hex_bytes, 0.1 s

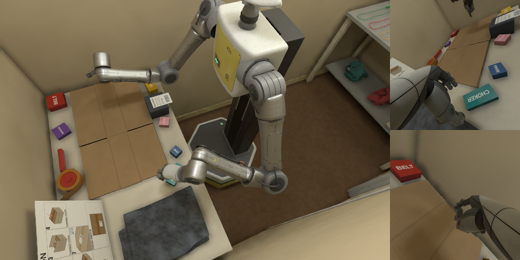R -488 989 863, 9 99 -10, -60 14 79, 0, tips 27 85 102, 31 119 131, 5 43 73, -11 41 63. L -75 991 313, 1 100 0, 95 -1 -32, 67, tips 12 -10 134, 25 -93 136, 6 -94 135, -11 -94 131. Base. Camera 1886, 2 87 49, 100 -2 0

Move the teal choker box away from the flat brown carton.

800800800800800800FFF8008008008008008008008008008008008008587AC86280C80688859E800800800800800800800800800800800800800800800
